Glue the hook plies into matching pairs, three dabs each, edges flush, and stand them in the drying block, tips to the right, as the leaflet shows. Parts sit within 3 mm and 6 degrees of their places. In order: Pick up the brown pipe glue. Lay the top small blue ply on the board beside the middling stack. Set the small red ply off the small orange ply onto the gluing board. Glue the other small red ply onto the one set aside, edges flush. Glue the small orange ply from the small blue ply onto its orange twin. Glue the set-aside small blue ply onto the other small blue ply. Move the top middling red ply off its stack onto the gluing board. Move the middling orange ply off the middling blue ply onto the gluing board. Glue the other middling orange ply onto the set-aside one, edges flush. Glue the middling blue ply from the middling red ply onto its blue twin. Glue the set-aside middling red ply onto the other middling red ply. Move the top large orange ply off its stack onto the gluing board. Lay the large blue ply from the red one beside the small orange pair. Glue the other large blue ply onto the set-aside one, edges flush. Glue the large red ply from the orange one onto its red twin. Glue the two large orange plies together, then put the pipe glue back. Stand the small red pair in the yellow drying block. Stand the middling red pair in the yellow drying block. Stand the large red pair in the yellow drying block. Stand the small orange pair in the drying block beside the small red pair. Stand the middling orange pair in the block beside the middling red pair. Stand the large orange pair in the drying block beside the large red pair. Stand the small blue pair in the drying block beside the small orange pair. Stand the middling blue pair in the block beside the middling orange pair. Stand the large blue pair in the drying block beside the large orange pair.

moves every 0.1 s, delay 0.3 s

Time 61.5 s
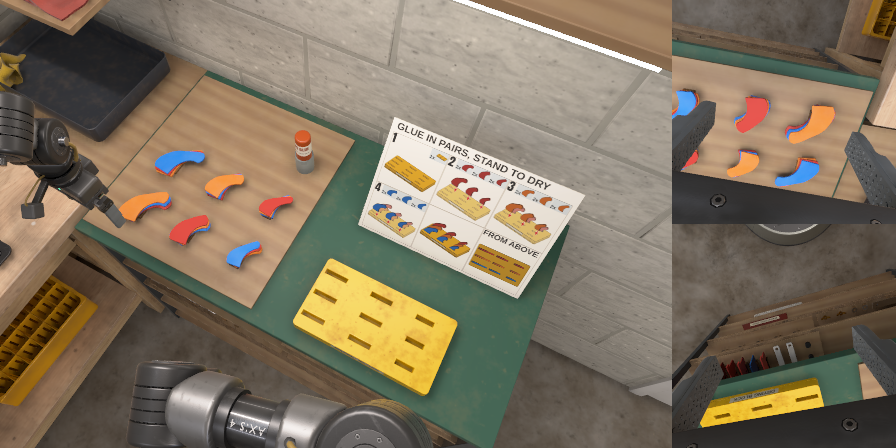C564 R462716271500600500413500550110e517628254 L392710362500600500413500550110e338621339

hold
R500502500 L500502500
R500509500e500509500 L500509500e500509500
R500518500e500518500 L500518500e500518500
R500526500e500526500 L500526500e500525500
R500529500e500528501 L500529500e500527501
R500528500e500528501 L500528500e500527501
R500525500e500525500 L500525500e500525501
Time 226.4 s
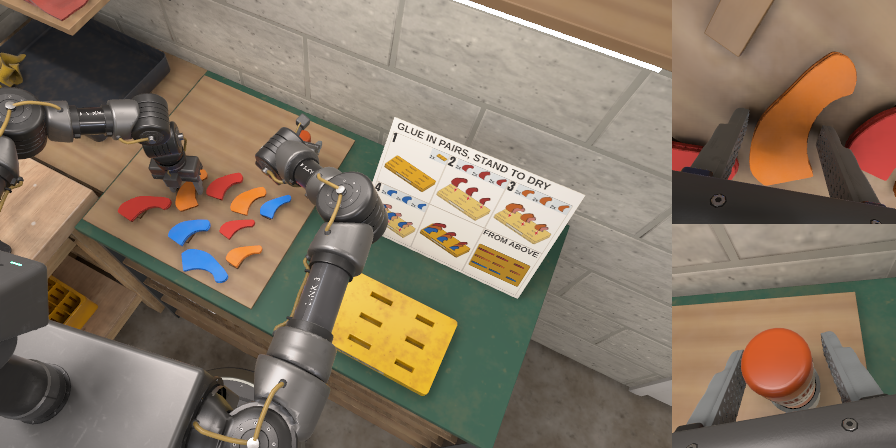C564 R488755437522564573596500471065e514680347 L411776411500600500600500492058e362679388

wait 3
R498494493 L500492500
R495486485 L500483500500500500493
R491475473 L500473498500501500500
R490470465500501500463 L500471495500502500500
R490472464499503502500 L499476489500505500500
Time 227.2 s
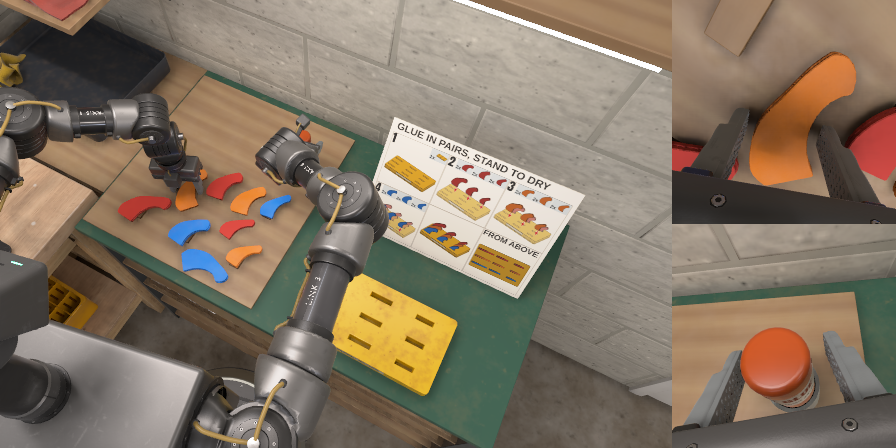C564 R488754435522565573596500471065e516678347 L411774411500600500600500492058e362677388

R494481469497506505500e503485498 L498486482500509500500
R499492473494509508500 L498494475500514500500
R503499476492512511500 L499498470500516500500
R505504476491514513500e502488498 L499499466499518500500
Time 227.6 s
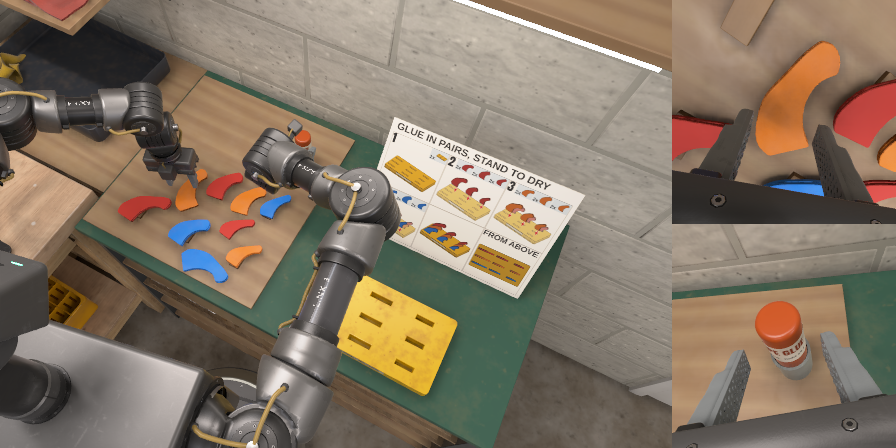C564 R484743422522565572595502469046e520671345 L411764408500600500599500488051e359671388

R505505476490514513500e500481498 L499499466500517500500
R505504476490514513500e501479497 L499499470500515500500
R503503476490514513500e505483495 L498500476500512500500
R504503476491515514500e508485494 L499500483499509500500
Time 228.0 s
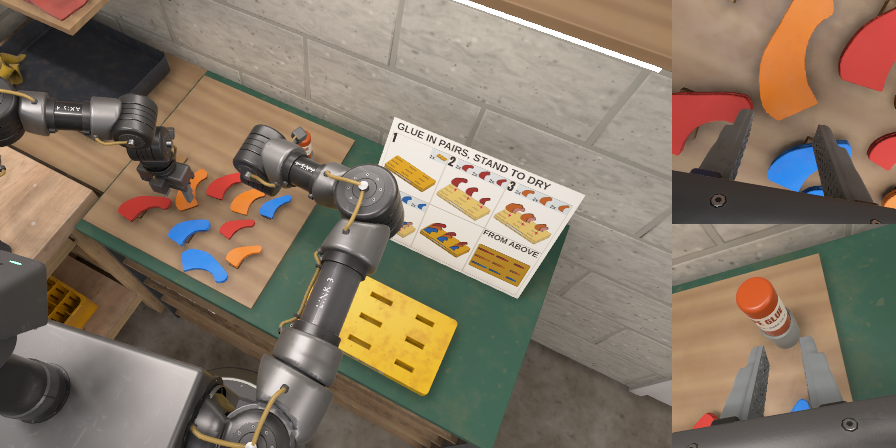C564 R485743412522576562588512454028e521666344 L411763396500600500594500466051e356669388

R504504476491515514500e511490493 L500500489499506500500
R504504476491514514500e515498492
R503504476490514513500e516498491 L500500498
R503504476491514513500e514494491
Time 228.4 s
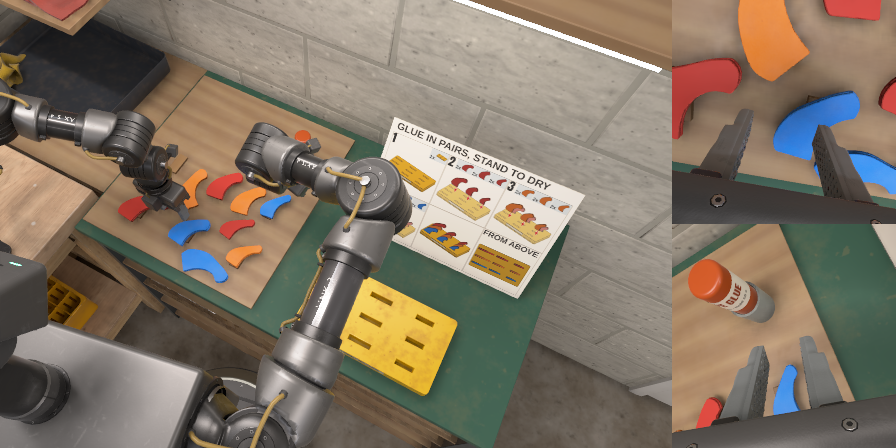C564 R487744403518586547574520436028e524661342 L410763388500600500587500452051e355669388

R503503477491514513500e516496490
R502502479492512513500e518500489
R501502481492510511500
R502502486494508508500
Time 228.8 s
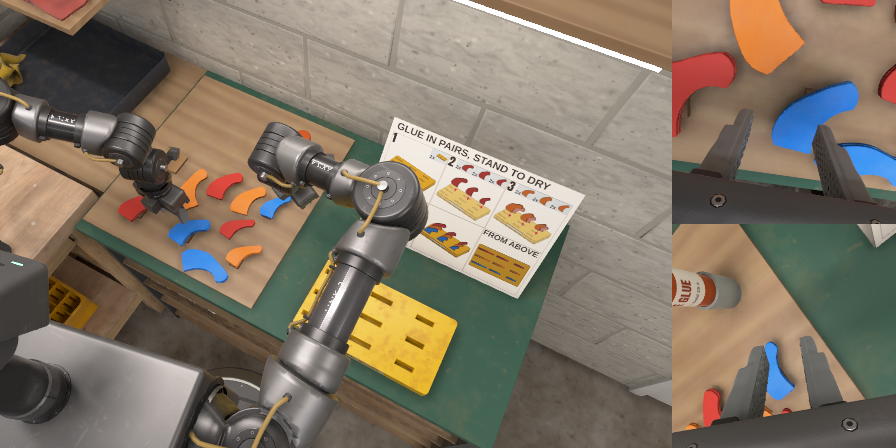C564 R488746393509594534556523420028e530659338 L410763387500600500587500450051e355669388

R501501491496505505500
R500500496
R499500499500501501500
hold
